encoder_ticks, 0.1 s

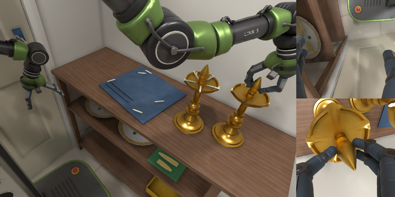R joints 25 37 64 -17 -81 -119, 665 -478 1099, 12 28 -95, -15 95 26, 26, tips 0 -23 145, 12 20 146, -12 20 147. L joints -10 -35 100 0 -95 0, 160 205 842, 17 -3 -99, -97 17 -17, 126, tips 0 75 145, 12 -74 147, -12 -74 147. Torso joints 839. Base. Camera 30 -569 1466, 55 51 -67, 72 -69 7
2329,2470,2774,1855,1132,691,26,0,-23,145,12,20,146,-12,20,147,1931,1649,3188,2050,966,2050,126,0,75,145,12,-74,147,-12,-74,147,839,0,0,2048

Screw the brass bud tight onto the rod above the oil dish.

2329,2454,2799,1823,989,1076,12,0,-16,143,12,14,145,-12,13,145,1931,1648,3188,2050,966,2050,126,0,75,145,12,-74,147,-12,-74,147,839,0,0,2048
